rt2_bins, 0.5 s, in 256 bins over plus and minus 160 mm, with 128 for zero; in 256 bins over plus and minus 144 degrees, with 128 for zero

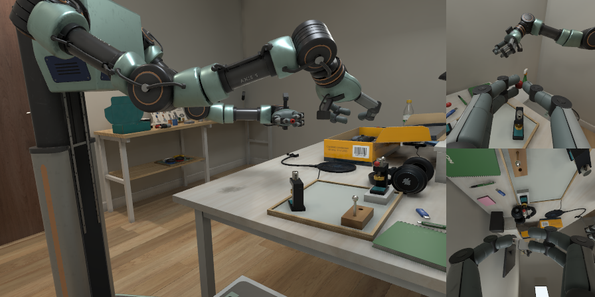R 759 -137 1027, 46 61 -64, -80 60 0, 21, tips 0 -20 129, 12 18 130, -12 19 130. L 625 76 1004, 14 -99 0, -99 -14 0, 4, tips 0 11 145, 12 -9 147, -12 -10 146. Base. Camera 587 -872 1108, -18 96 -19, 98 18 -6

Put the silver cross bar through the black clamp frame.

0 128 128 92 128 128 128 211 128 128 128 128 128 128 128 128 128 127 128 92 128 128 128 254 128 128 128 128 128 128 128 128 128 128 128 128
